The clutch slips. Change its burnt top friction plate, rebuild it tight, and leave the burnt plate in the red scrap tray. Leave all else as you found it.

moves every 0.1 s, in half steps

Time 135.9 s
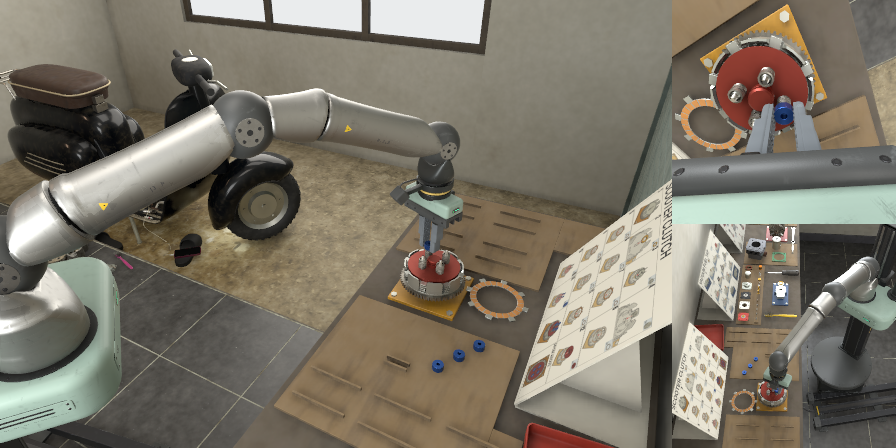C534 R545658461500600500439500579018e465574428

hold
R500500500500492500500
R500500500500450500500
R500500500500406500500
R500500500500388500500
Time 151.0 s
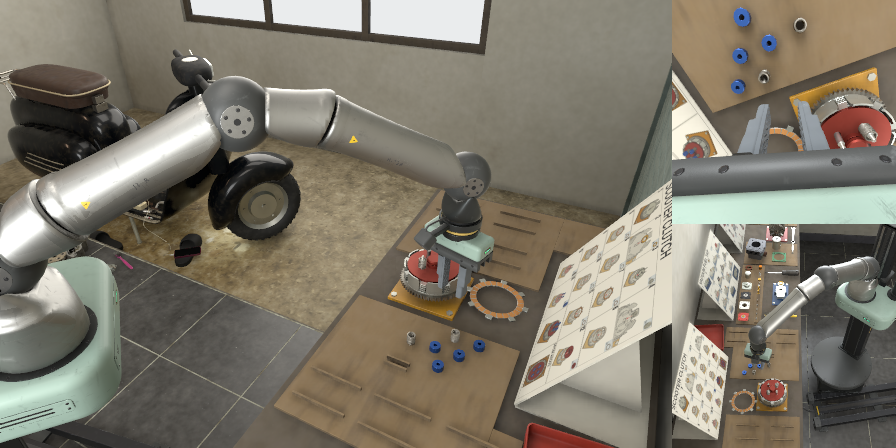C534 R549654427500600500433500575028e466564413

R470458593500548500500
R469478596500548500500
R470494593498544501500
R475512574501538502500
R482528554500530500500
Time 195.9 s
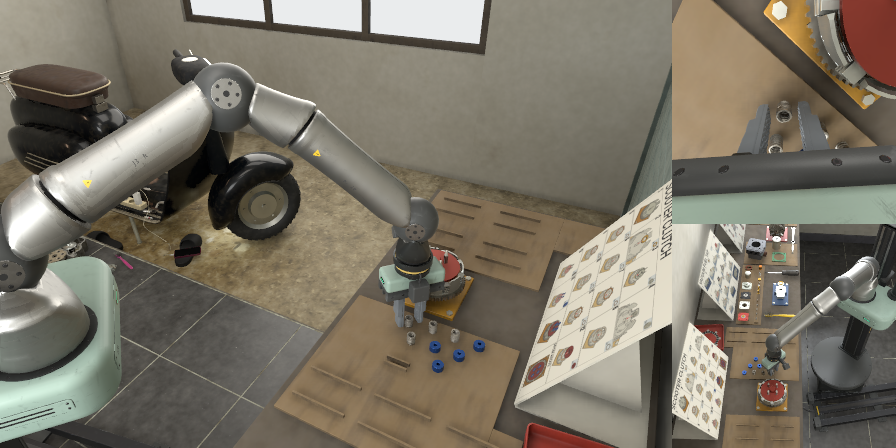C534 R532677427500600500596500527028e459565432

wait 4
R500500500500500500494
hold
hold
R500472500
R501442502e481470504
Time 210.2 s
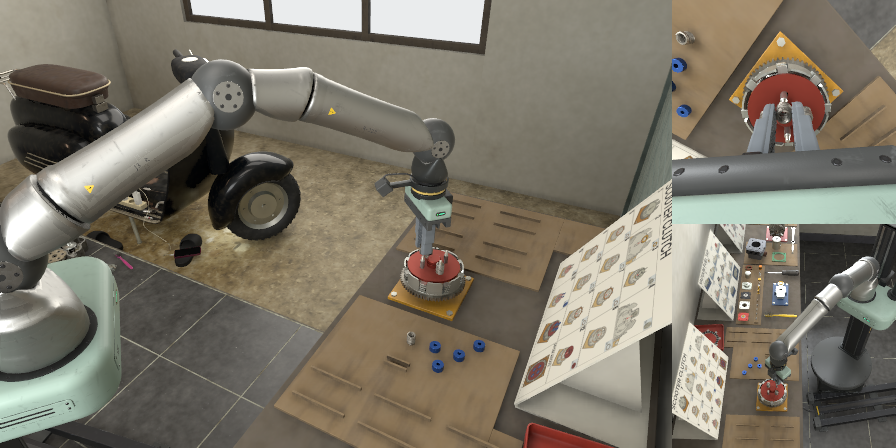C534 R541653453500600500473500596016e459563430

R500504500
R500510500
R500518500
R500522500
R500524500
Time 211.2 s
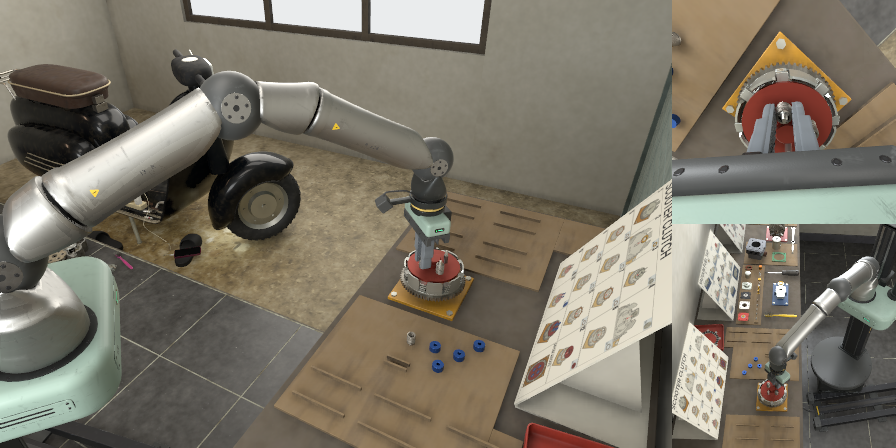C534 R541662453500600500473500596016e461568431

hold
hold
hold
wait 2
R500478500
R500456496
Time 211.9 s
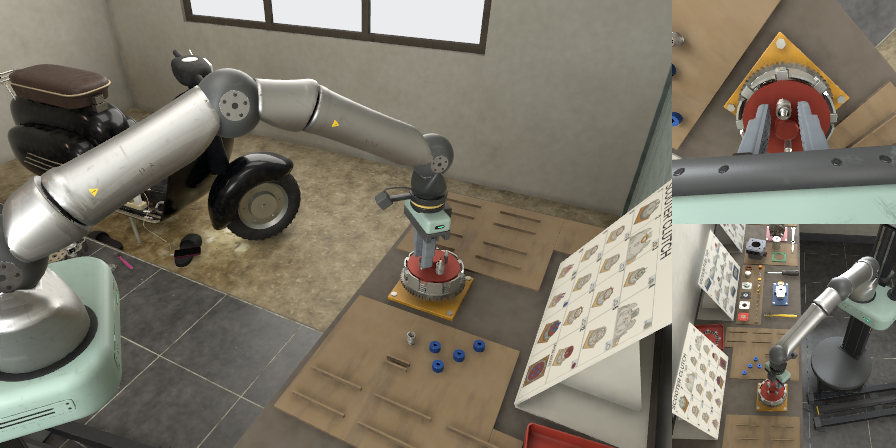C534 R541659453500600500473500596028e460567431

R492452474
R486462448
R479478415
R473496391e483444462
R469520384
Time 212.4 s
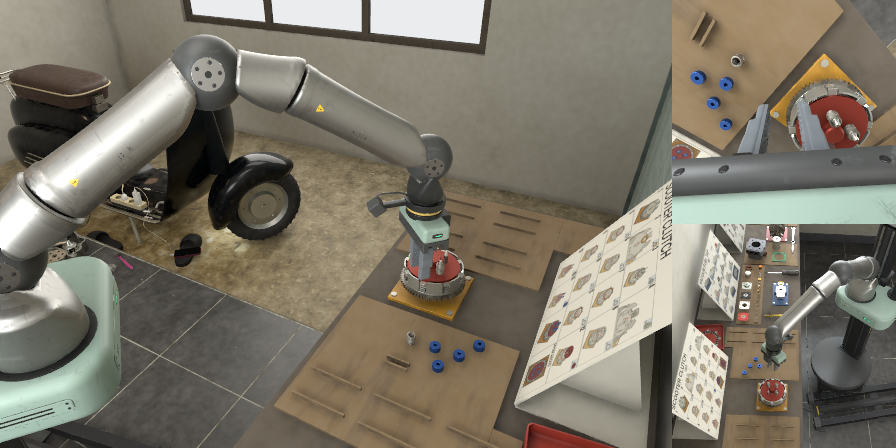C534 R536653431500600500473500596028e456553423

R471542392
R480560421
R489568453
R494554481
R497532495
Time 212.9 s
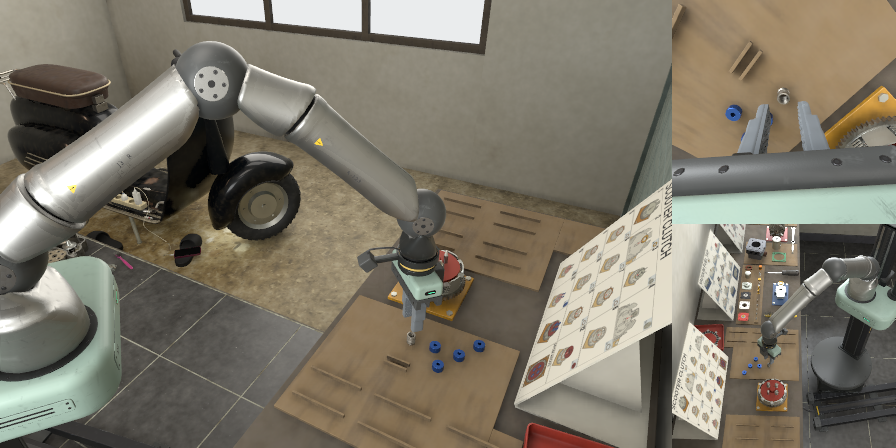C534 R532667416500600500473500596028e459553416

R500516500
hold
hold
hold
hold
R499520498
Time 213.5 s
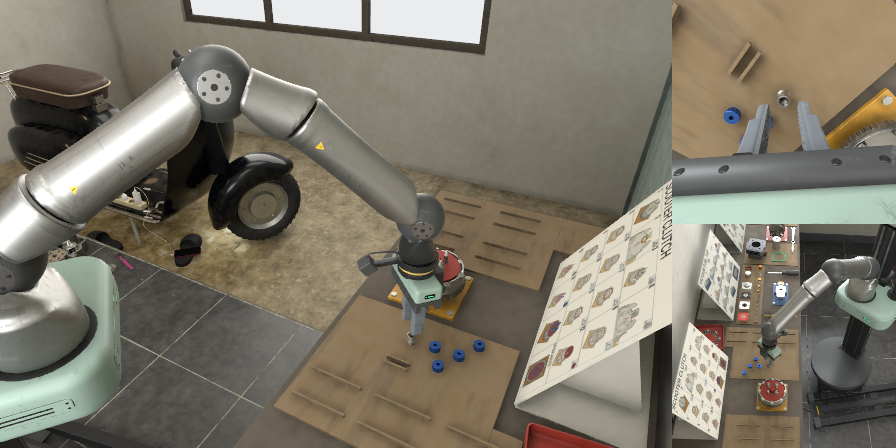C534 R532669416500600500473500596028e460555416

R499540498
R499540498
R500528500
R500514500
R501508502500500500482
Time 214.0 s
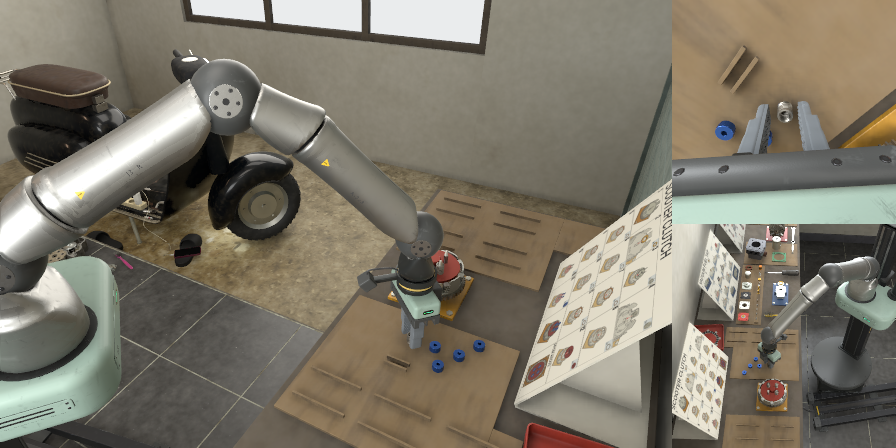C534 R531677416500600500473500596022e463559416

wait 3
R500500500500500500493
hold
hold
R500470500
R501440502
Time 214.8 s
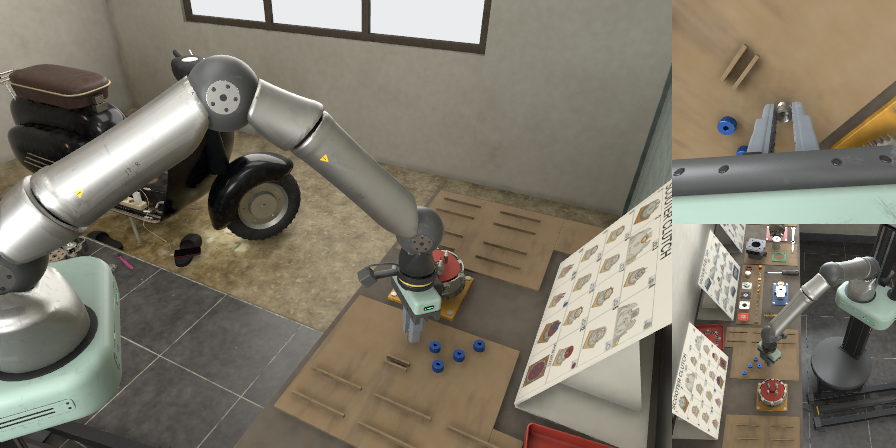C534 R532673416500600500473500596016e462558416

R503424510
R513422523
R529420550500500500500
R542426577
R553446597
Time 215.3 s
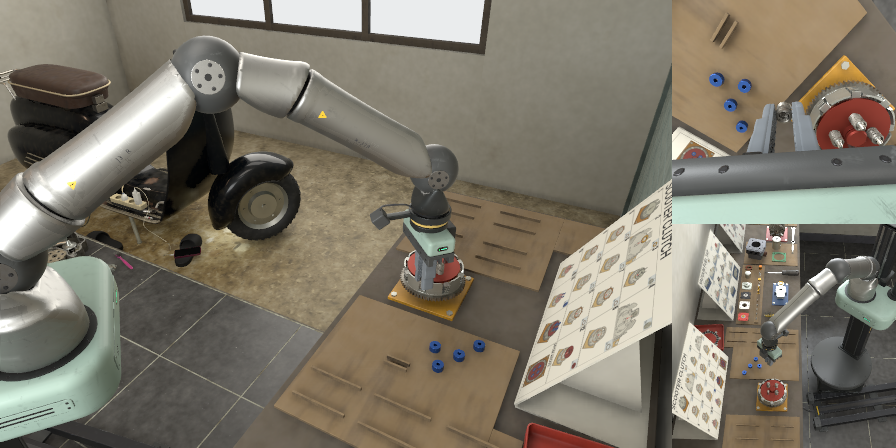C534 R539652430500600500473500596016e458553419

R558468605
R556490602
R552502595
R542516573
R529528550
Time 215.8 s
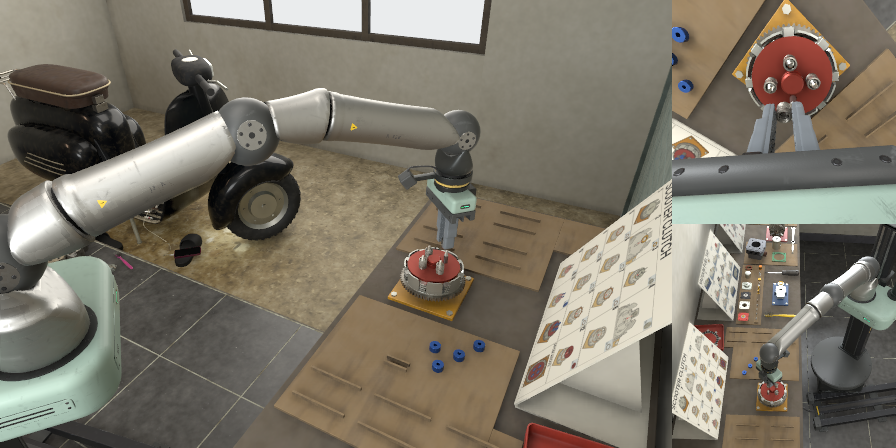C534 R552651454500600499473500596016e466577427

R517524525
R505510509
R501500502
hold
hold
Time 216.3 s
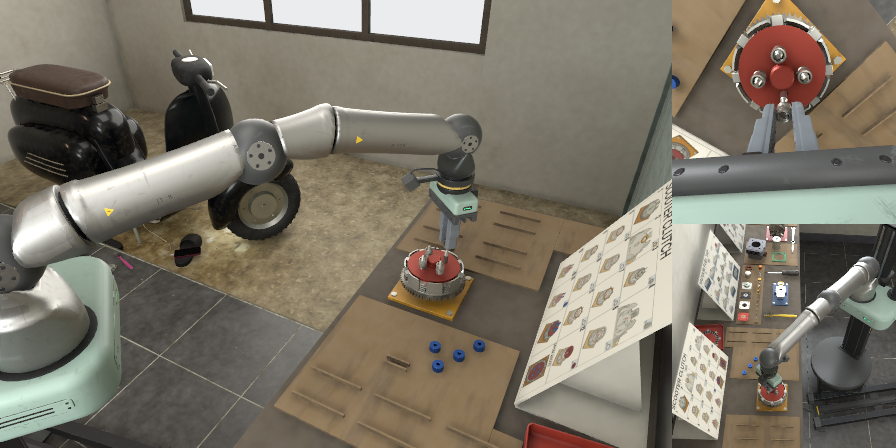C534 R554653456500600500473500596016e468585427

R499506498
R499512498
R500518500
R500522500
R500524500
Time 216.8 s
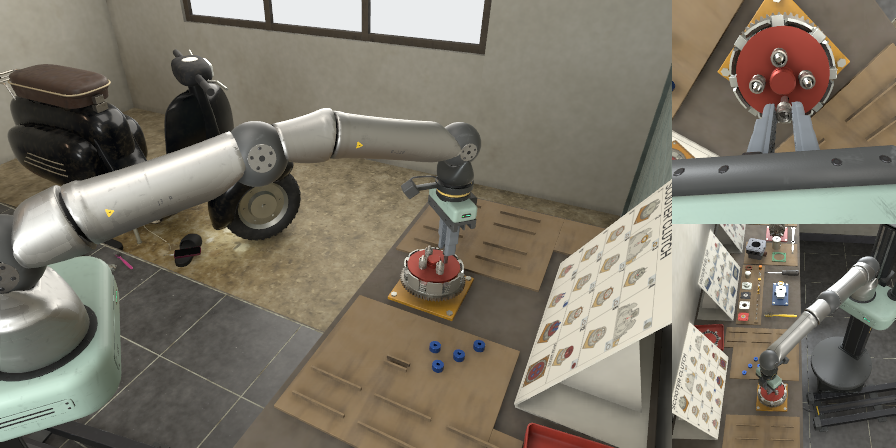C534 R553657456500600500473500596016e468586427

R500524500
R502522499
R500518500
R500510500
R500504500500500500512
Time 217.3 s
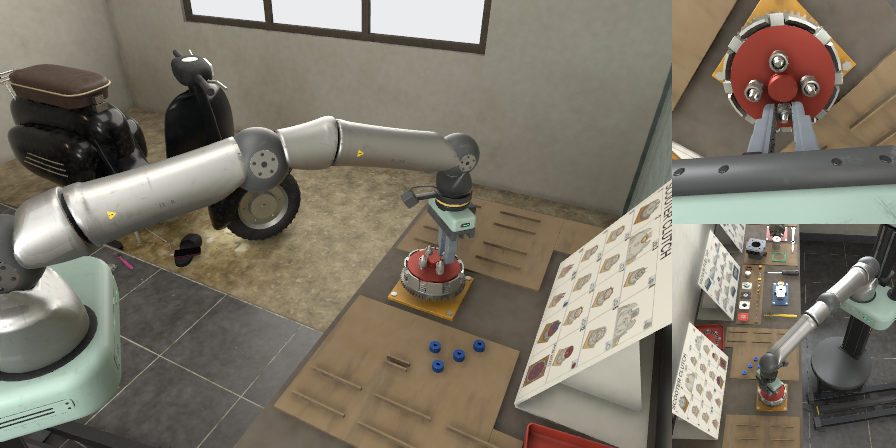C534 R553662456500600500473500596016e469589428

hold
hold
hold
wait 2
R500484500
R500468500
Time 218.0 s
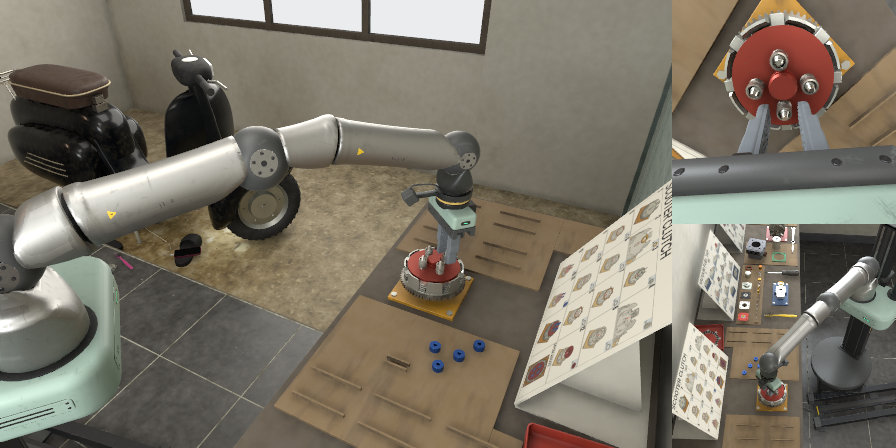C534 R554660456500600500473500596028e469588427

R500462500
R501464497500496500500
R505464476500478500500
R511466450500456500500
R516480419500436500500
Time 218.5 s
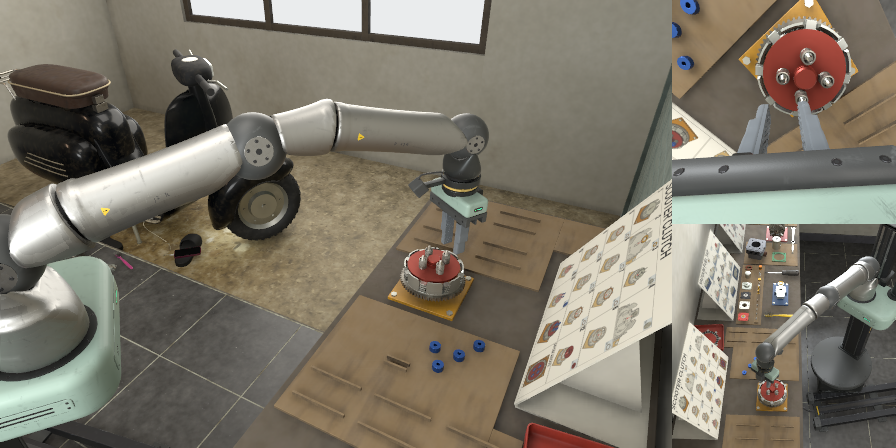C534 R555650448500600500451500587028e469581424

R519492400500422500500
R521508387500416500500
R521524387500412500500
R521544396500412500500e517516449
R517560409499416498500
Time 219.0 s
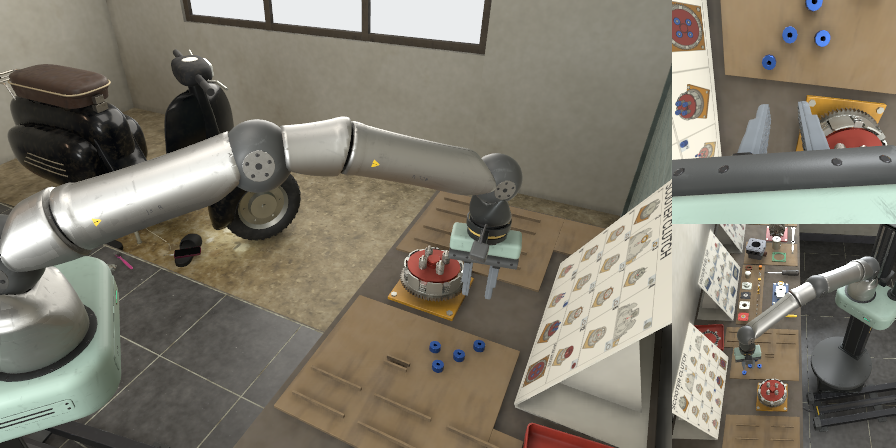C534 R561657418500600500403500523028e473578409

R513572437499426498500
R505570465498438501500
R504554486498456501500
R502534496499474498500
R500514500
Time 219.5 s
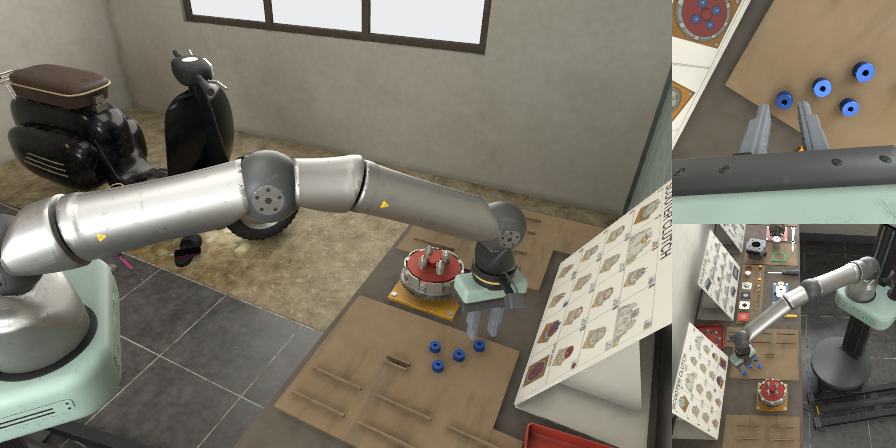C534 R562671411500600500402500479028e476587403

R499504503500498500500
R501500502
hold
R499504498
R500520500
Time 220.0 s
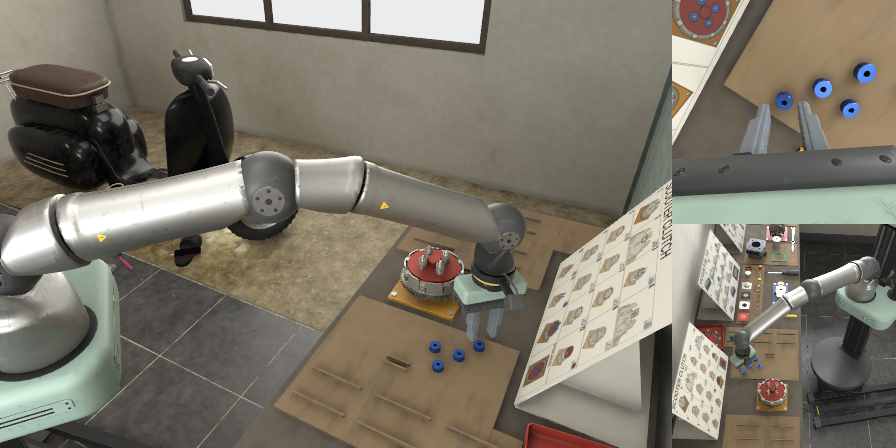C534 R562672412500600500402500479028e476587403

R500538500
R500538500
R500524500
R500512500
R502506499500500500485
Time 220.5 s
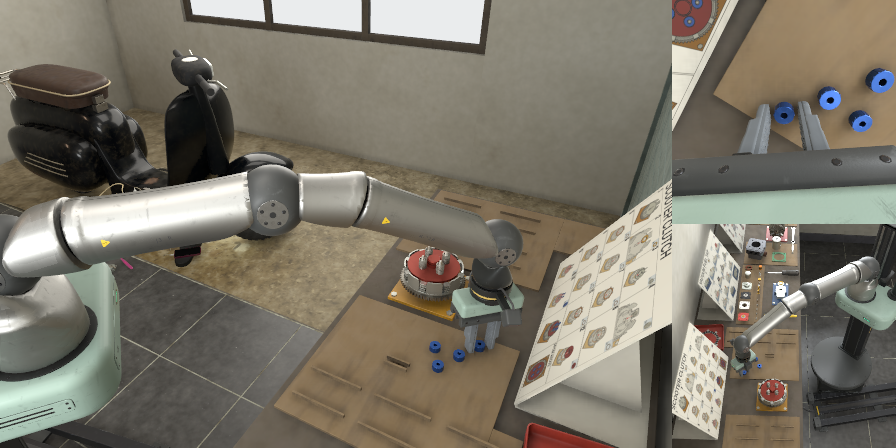C534 R562679412500600500402500479025e476592403

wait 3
R500500500500500500494
hold
hold
R498478501
R498454501500496500500
R499436505500476500500
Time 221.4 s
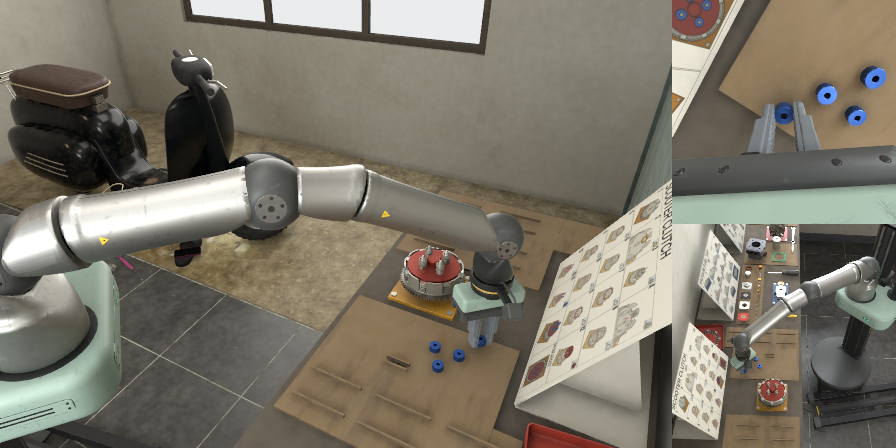C534 R562674412500600500402500478018e476589403

R497434515500456500500
R493426536500440500500
R489422557500428500500
R486434580500422500500
R482452593501420502500
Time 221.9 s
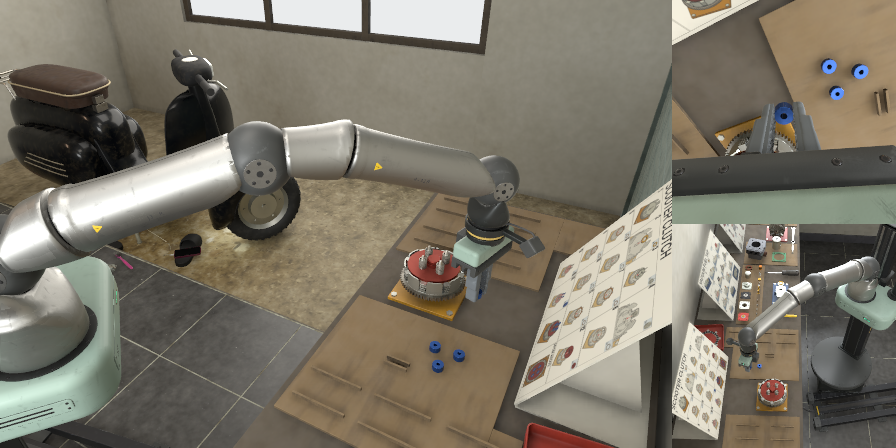C534 R560655424501600500432500427018e473577407

R481468600500420500500
R480482601500422500500
R479496597500428500500
R484510585500436500500
R489520562500450500500
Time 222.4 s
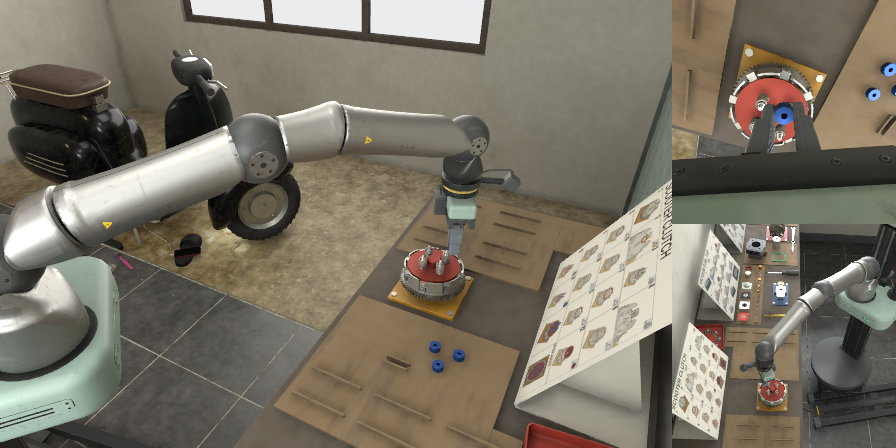C534 R554651451500600500497500400018e470580419

R494526538500464500500
R497516518501480502500
hold
R500502500
hold
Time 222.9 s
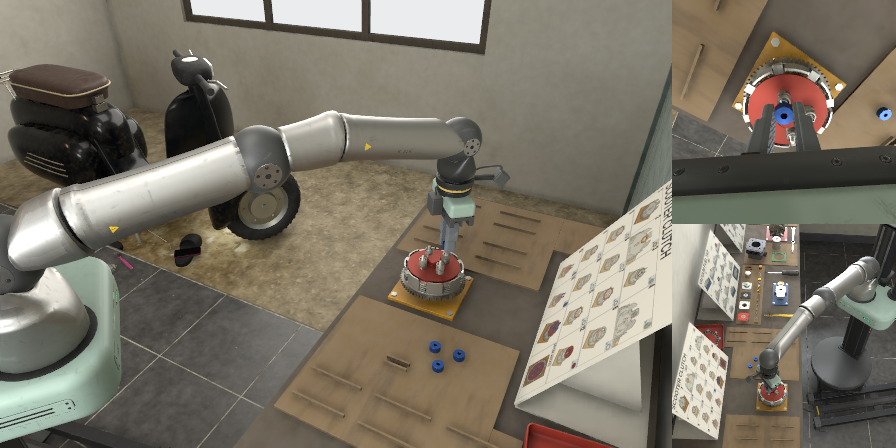C534 R553654456500600500514500401018e471585422

hold
R502502499
R502506499
R500510500
R500512500
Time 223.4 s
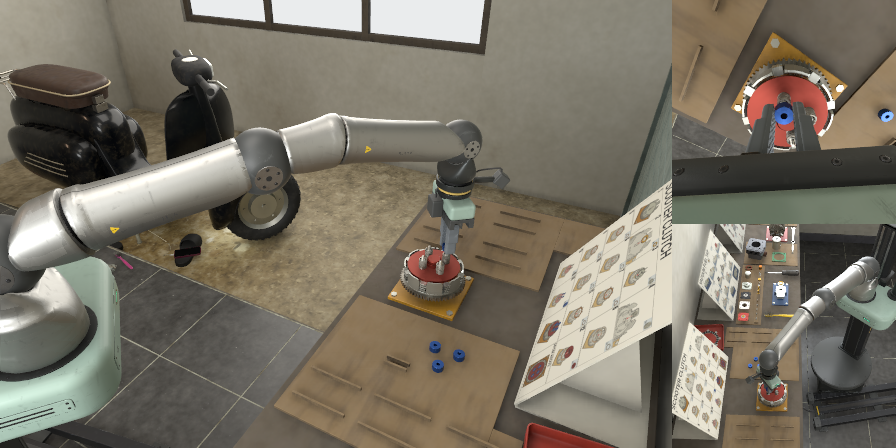C534 R554656456500600500514500401018e471586422

R500512500
R500510500
R500508500499500498500
R500506500499508498500
R500508500500550500500
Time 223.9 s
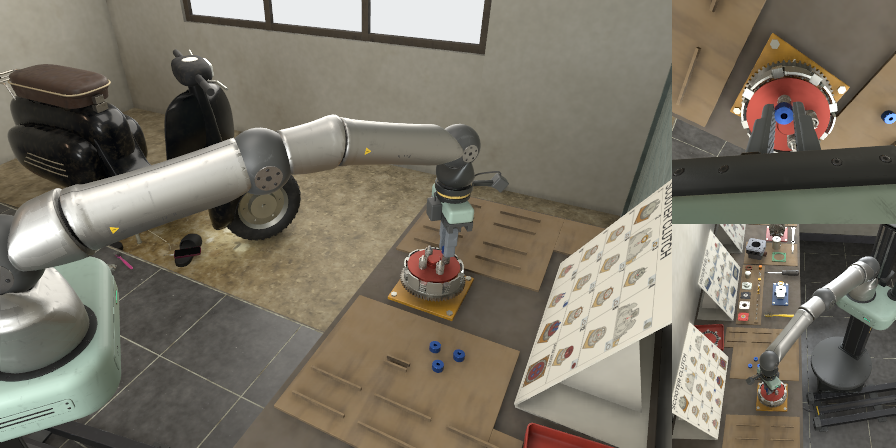C534 R554658456500600500512500401018e471586422

R500508500500594500500
R500508500500612500500
R500508500500616500500
R500508500500618500500
R500508500500618500500
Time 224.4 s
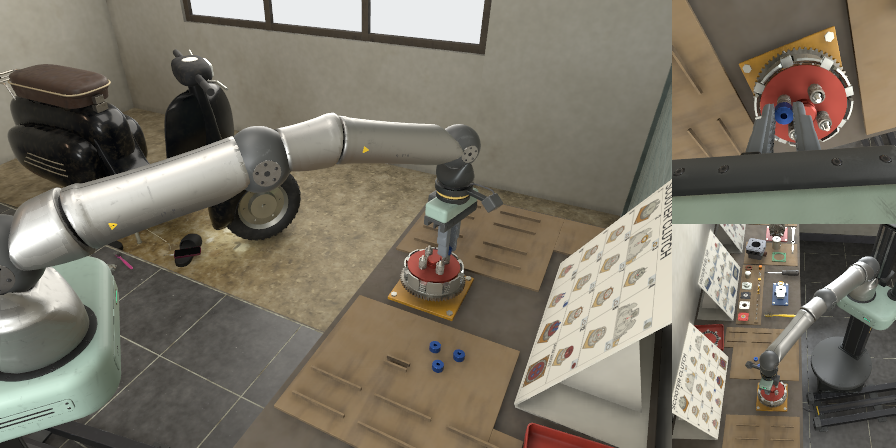C534 R554658456500600500422500438018e470586423

R500508500500618500500
R500508500500618500500
R500506500500618500500
R500506500500618500500
R500506500500616500500
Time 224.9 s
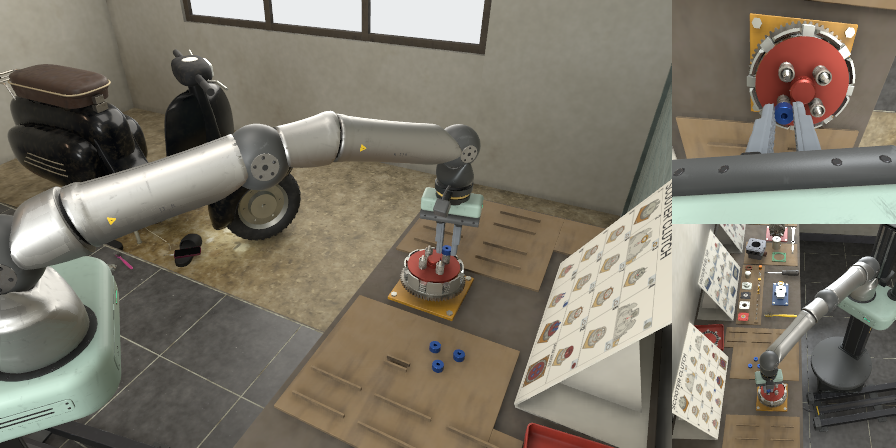C534 R554658456500600500410500544018e469586425

R500506500500616500500
R500506500500618500500
R502506499500618500500
R502506499500618500500
R502506499500618500500
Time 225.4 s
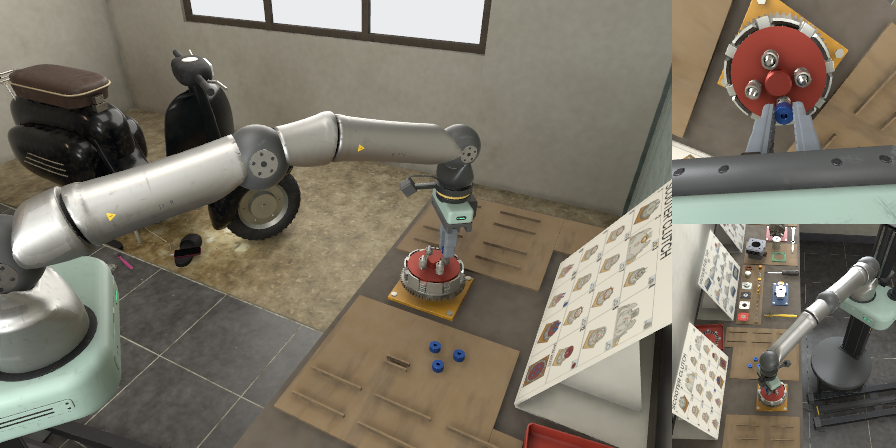C534 R553658456500600500501500600018e469587427

R502506499500618500500
R502506499500616500500
R502506499500618500500
R502506499499618498500
R500506500499618498500e494500517
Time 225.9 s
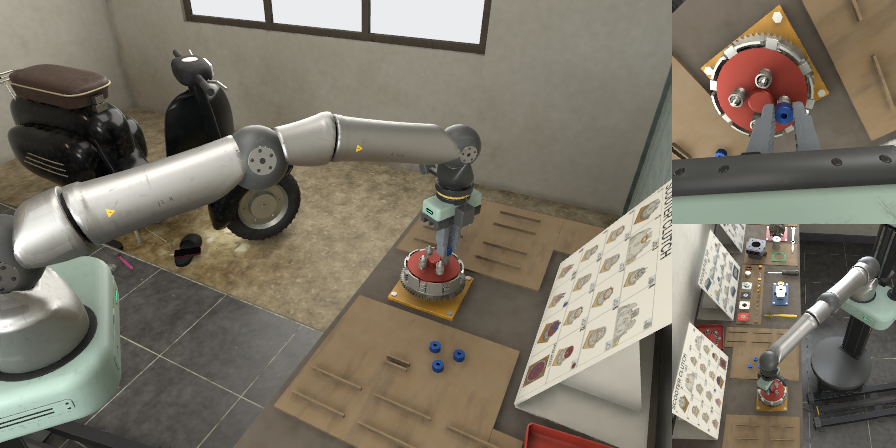C534 R554658456500600500590500543018e468588428

R502506499500618500500
R502506499500618500500
R502506499500618500500
R500506500500618500500
R500504500500608500500
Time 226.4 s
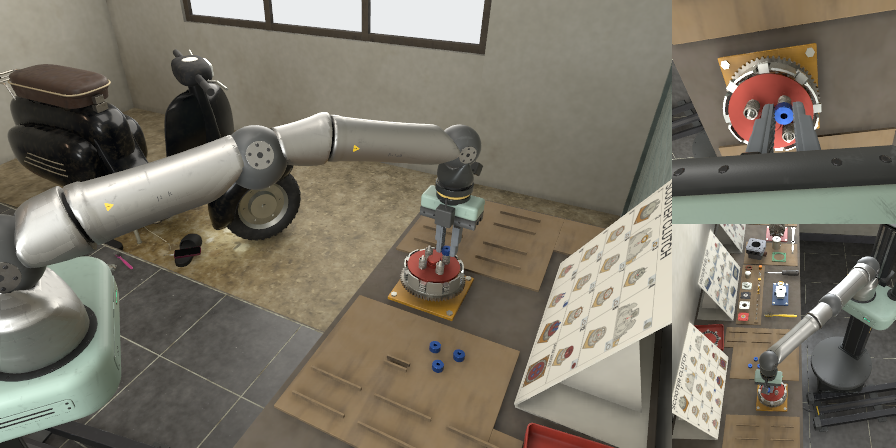C534 R554658456500600500584500446018e468589430

R500500500500568500500
R500496500
R500496500500504500500
hold
hold
R500500500
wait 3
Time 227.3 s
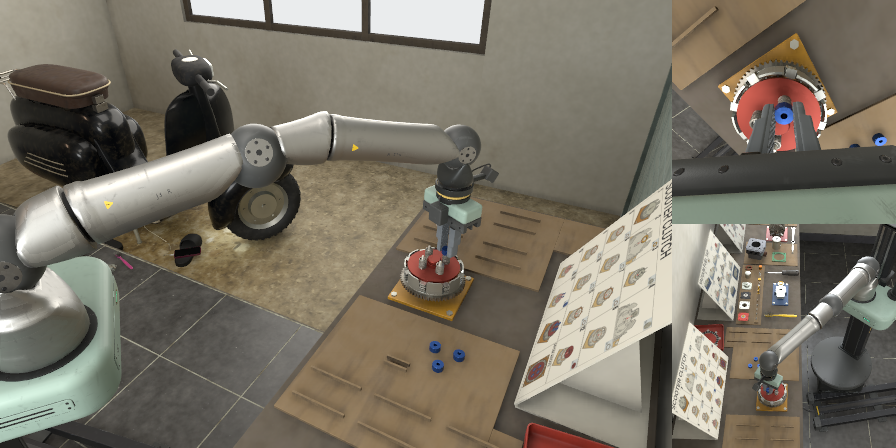C534 R554658456500600500555500417018e467589431

R500500500500500500510
hold
hold
hold
R500502500500482500500
R500504500500436500500
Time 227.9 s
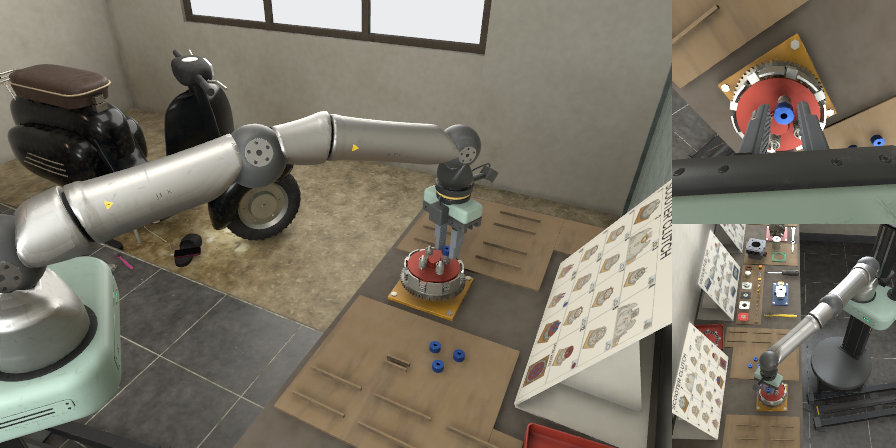C534 R554658456500600500560500420028e467589431

R500504500500398500500
R500502500500386500500
R500500500500384500500
R500498500500384500500
R500498500500384500500
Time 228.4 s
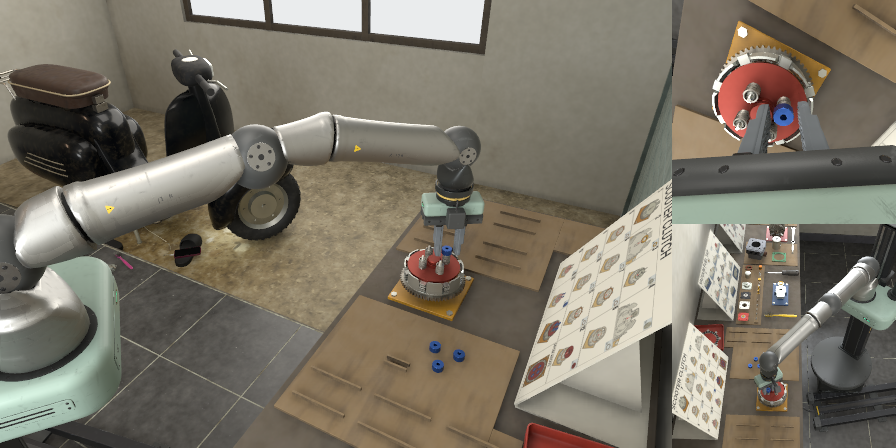C534 R554659456500600500600500502028e468588429

R500500500500382500500
R500500500500384500500
R499500498500384500500
R499500498500384500500
R500502500500384500500
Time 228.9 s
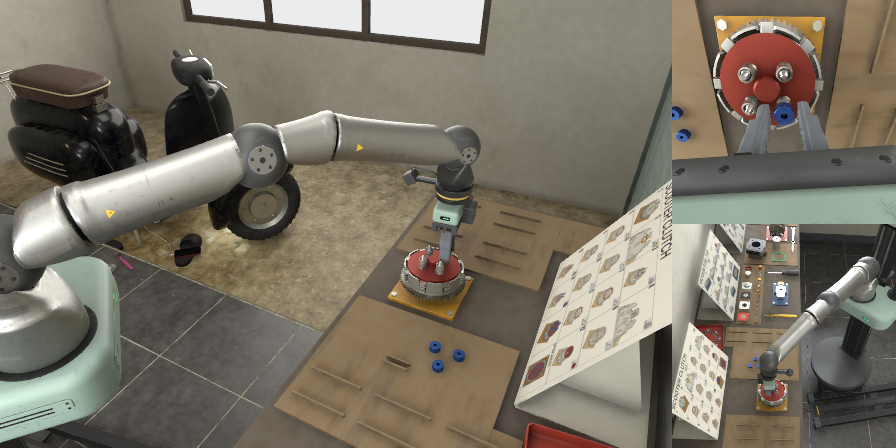C534 R554658456500600500531500595028e469587427

R500502500500384500500
R500500500500384500500
R500500500500384500500
R500500500500384500500
R500500500500384500500
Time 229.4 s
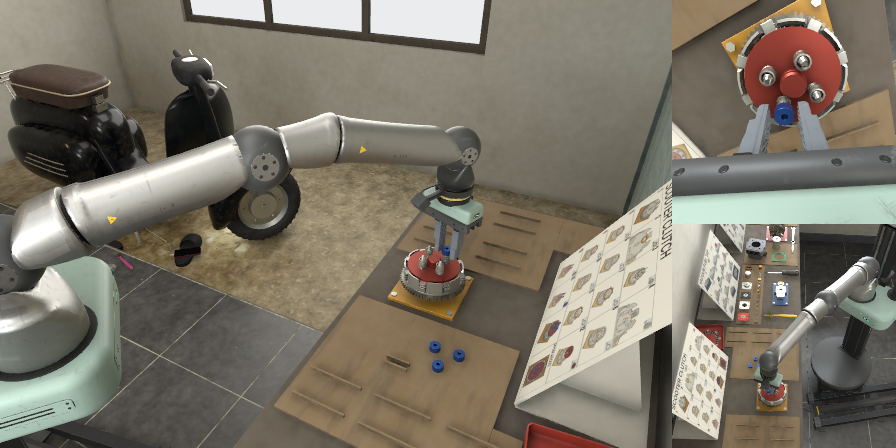C534 R554659456500600500436500577028e470587425

R500500500499384498500
R500500500499384498500
R500498500500384500500
R500500500500384500500
R500502500500384500500
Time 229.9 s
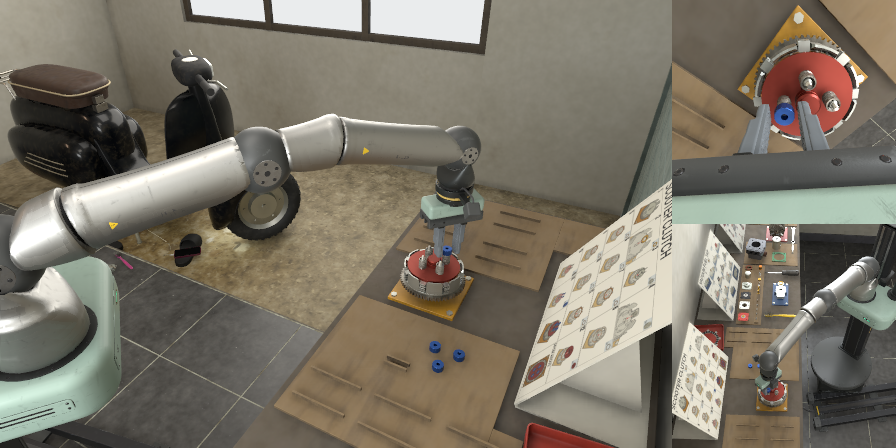C534 R554659456500600500407500464028e470587423

R500500500500384500500
R500500500499384498500
R500500500499384498500
R500498500500384500500
R502500499500402500500
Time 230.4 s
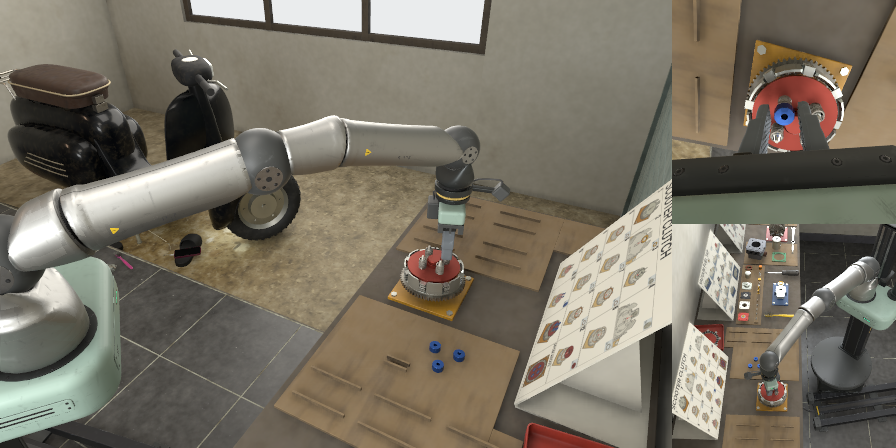C534 R554658456500600500492500400028e471587421

R500500500500450500500
R498500501500486500486
hold
R500500500
hold
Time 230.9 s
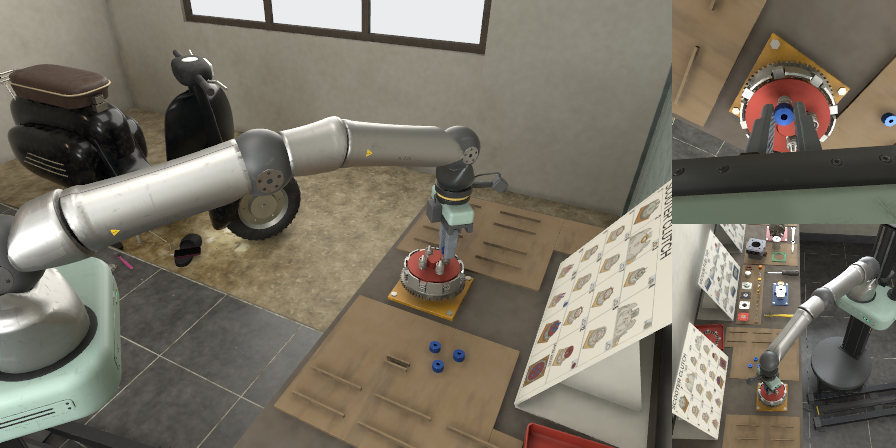C534 R554658456500600500515500401019e471586421

R500500500500520500492
R500500500500564500500
R500500500500602500500
R500500500500614500500
R500500500500616500500
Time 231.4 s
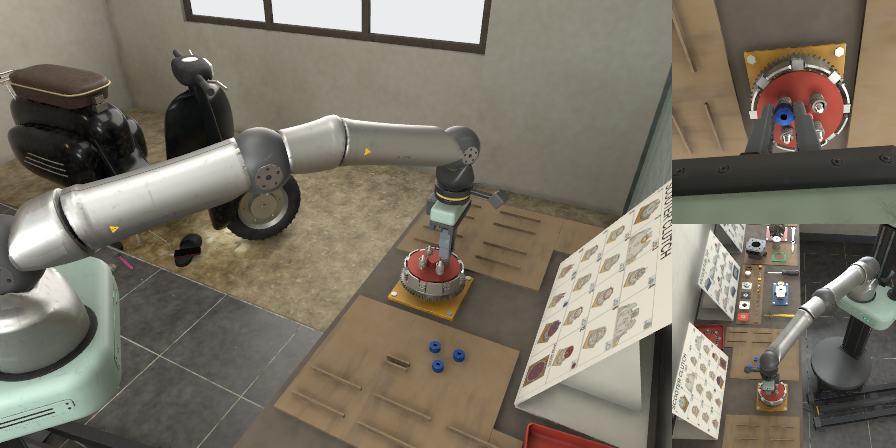C534 R554658456500600500441500420019e471586422

R500500500500616500500
R500500500500616500500
R500500500500616500500e495502515
R500500500500616500500
R500500500500616500500
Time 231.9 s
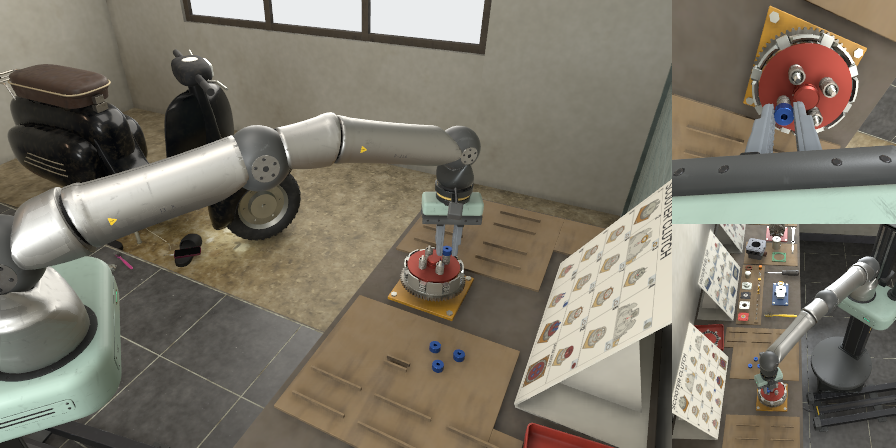C534 R554659456500600500402500519019e470587425

R500500500500616500500
R500500500500616500500
R500500500500616500500
R500500500500616500500
R500500500500616500500
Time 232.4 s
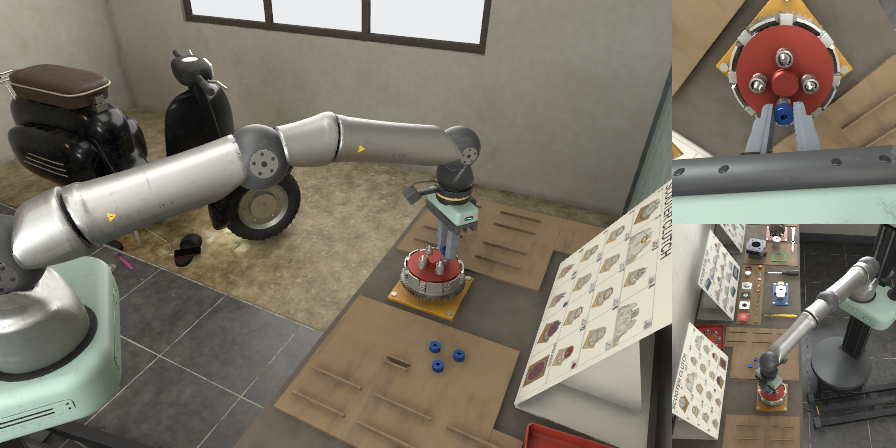C534 R554659456500600500474500597019e469587426

R500500500500616500500
R500500500500616500500
R500500500500616500500
R500500500500616500500
R500500500500616500500
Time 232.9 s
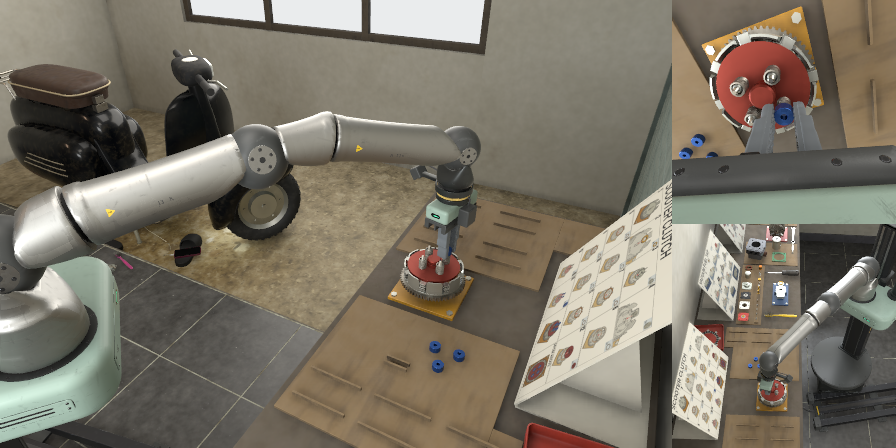C534 R554659456500600500576500565019e468588428

R500500500500618500500
R500500500500618500500
R500500500500616500500
R500500500500616500500
R500500500500616500500
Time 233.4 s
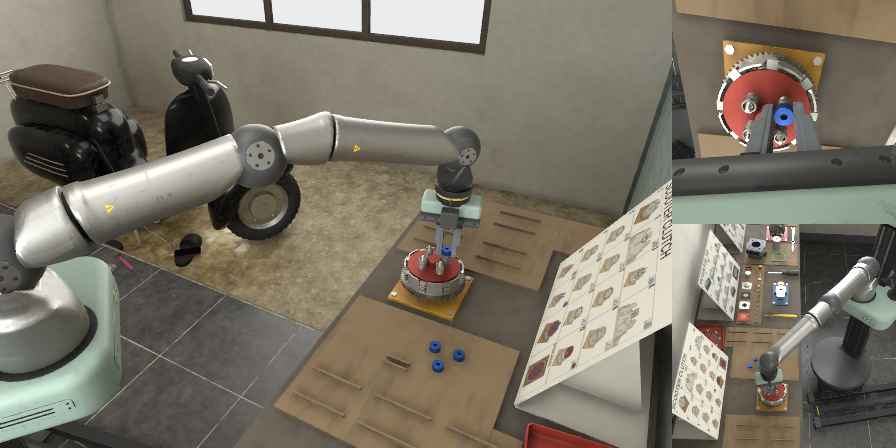C534 R554659456500600500591500459019e468588430

R500500500500616500500
R500500500500598500500
R500500500500552500500
hold
hold
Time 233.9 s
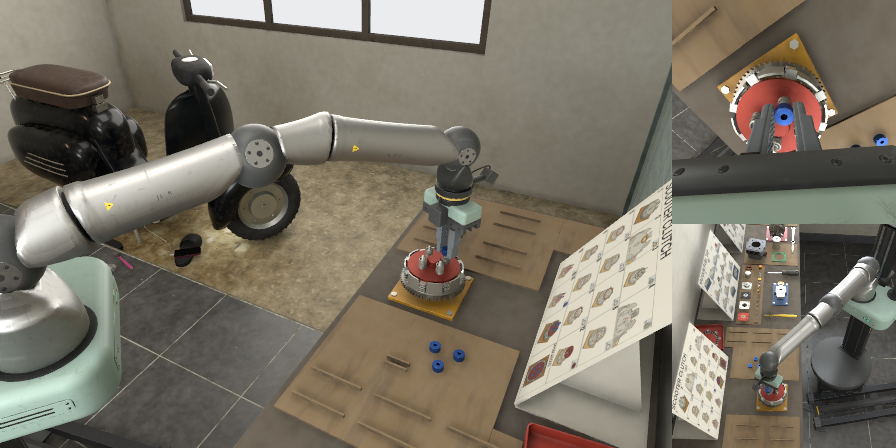C534 R554659456500600500555500416019e467588431

R500500500500500500510
R500500500500500500509
hold
hold
R500500500500496500500
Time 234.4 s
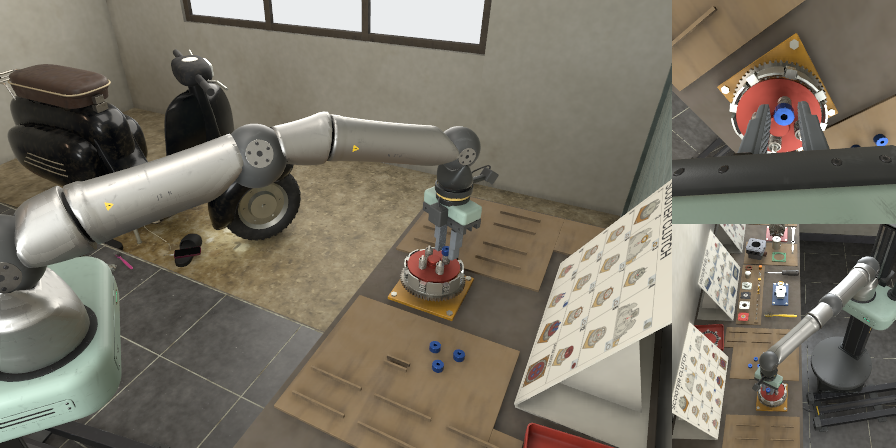C534 R554659456500600500555500417028e467588431

R500500500500458500500
R500500500500412500500
R502498499500390500500
R502498499500384500500
R500500500500384500500
